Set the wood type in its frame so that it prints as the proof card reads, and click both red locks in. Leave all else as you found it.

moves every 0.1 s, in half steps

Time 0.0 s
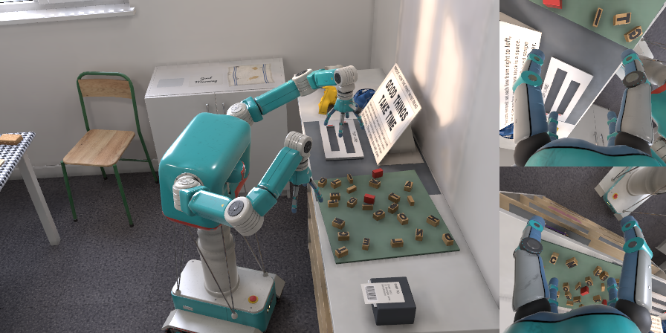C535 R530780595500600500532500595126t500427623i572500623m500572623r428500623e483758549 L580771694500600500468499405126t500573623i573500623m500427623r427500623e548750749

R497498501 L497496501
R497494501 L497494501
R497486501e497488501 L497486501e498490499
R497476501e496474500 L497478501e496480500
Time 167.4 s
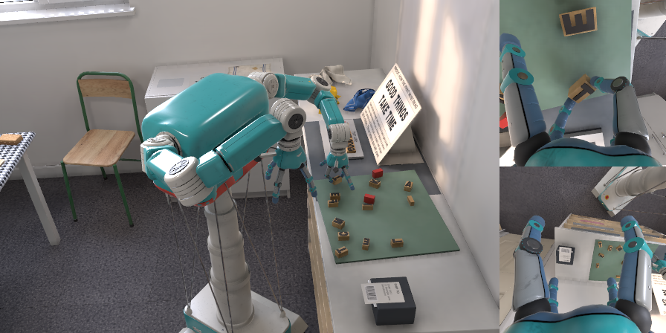C535 R519713526500600501559500581126t500427623i572500623m500572623r428500623e456685501 L569809659497600504415500447035t500524623i594500611m500476624r408500612e557749728

L500466500i498500502e503492503
L500476500
L497488501i498500501r500500501
Li500500499
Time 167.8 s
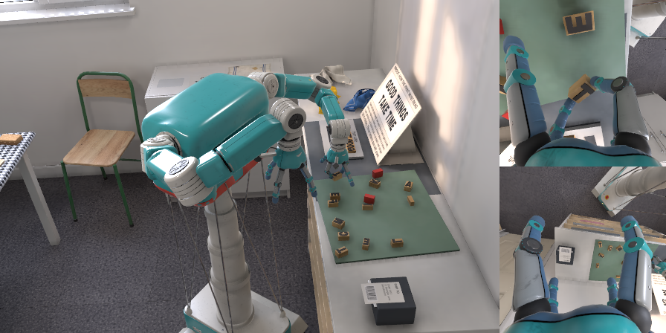C535 R520713526500600501559500581126t500427623i572500623m500572623r428500623e456685501 L569805659497600504415500447035t500524623i591500613m500476623r409500613e557747728

hold
Li499500500
L499494502500498500500i499500501r499500499
L502484510499490502500i500500501
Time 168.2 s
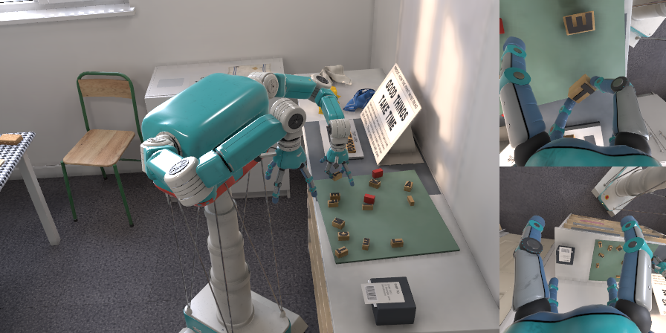C535 R520713526500600501559500581126t500427623i572500623m500572623r428500623e456685501 L569805659497600504416500445035t500524623i590500613m500476623r409500613e557747728

L509476521499478502500
L517478537497456501500i499500501r501500500
L522484552497436503500i499500500
L524490566496420505500i501500499r501500501
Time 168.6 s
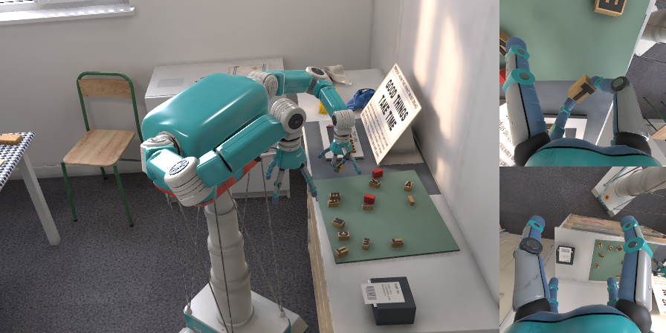C535 R520713526500600501559500581126t500427623i572500623m500572623r428500623e456685501 L573801668494600500443497418035t500524623i590500613m500476623r410500613e554741735

L525494575494410504500i499500500e450464557
L521496580493406501500
L516498580493404501500
L515498580494404500500e434476549
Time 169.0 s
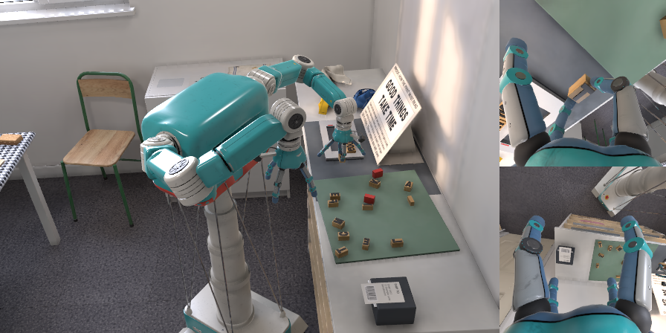C535 R519713526500600501559500581126t500427623i572500623m500572623r428500623e456685501 L578801685496599491512491401035t500524623i589500614m500476623r410500614e542733747

L510496580494404498500e428488544
L503498581494404498500e421500539
L500498582494404498500e417510533
L496502583497404497500e416518526
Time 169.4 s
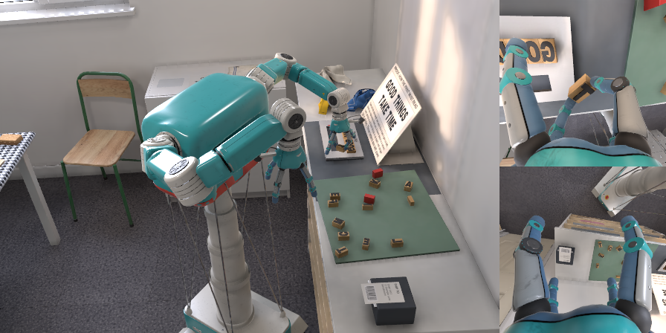C535 R519713526500600501559500581126t500427623i572500623m500572623r428500623e456685501 L579801703506599486575486435035t500524623i589500614m500476623r410500614e525733756

L490508580498406495500
L490516572499416493500
L487520562500428496500
L490516544499448497500
